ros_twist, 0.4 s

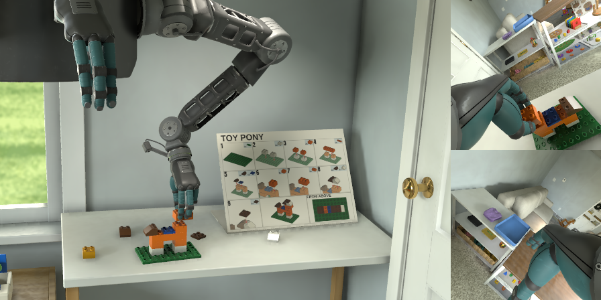R 632 -72 1355, 0 0 -100, 100 0 0, 96, tips 15 -12 123, 21 106 124, 4 106 125, -13 107 122. L -16 305 897, 1 -1 -100, -100 1 -1, 25, tips 15 -25 124, 23 -65 126, 6 -66 125, -10 -43 55. Base. Camera 1579 -300 1535, -88 40 -26, 41 91 3

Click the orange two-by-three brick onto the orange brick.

right_twist: {linear: {x: 0.000, y: 0.000, z: 0.000}, angular: {x: 0.00, y: 0.00, z: 0.00}}
right_gripper: {position: 0.096}
right_thumb: {thumb_x: 0.000, thumb_y: 0.000, thumb_z: 0.000}
right_index: {index_x: 0.000, index_y: 0.000, index_z: 0.000}
right_middle: {middle_x: 0.000, middle_y: 0.000, middle_z: 0.000}
right_ring: {ring_x: 0.000, ring_y: 0.000, ring_z: 0.000}
left_twist: {linear: {x: 0.000, y: -0.001, z: -0.007}, angular: {x: 0.00, y: 0.00, z: 0.00}}
left_gripper: {position: 0.011}
left_thumb: {thumb_x: 0.000, thumb_y: 0.000, thumb_z: 0.000}
left_index: {index_x: 0.000, index_y: 0.000, index_z: 0.000}
left_middle: {middle_x: 0.000, middle_y: 0.000, middle_z: 0.000}
left_ring: {ring_x: 0.000, ring_y: 0.000, ring_z: 0.000}
cmd_vel: {linear: {x: 0.000, y: 0.000}, angular: {z: 0.000}}
